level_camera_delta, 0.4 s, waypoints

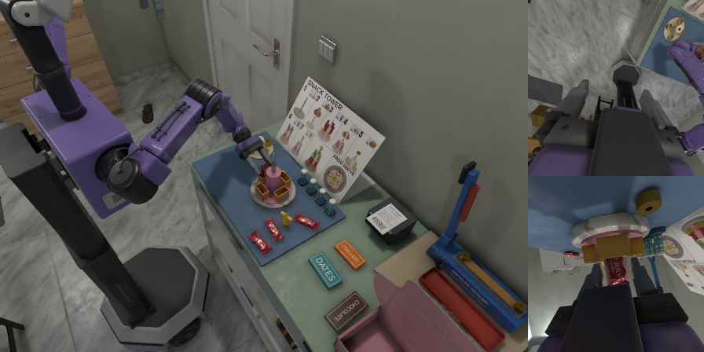R -6 960 856, 56 49 -67, 76 0 64, 53. L -371 513 1158, 0 100 0, 67 0 -74, 94. Base. Camera 1056, 0 76 65, 100 0 0

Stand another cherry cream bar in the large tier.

R476471520499500500500 L500500500 B500500500
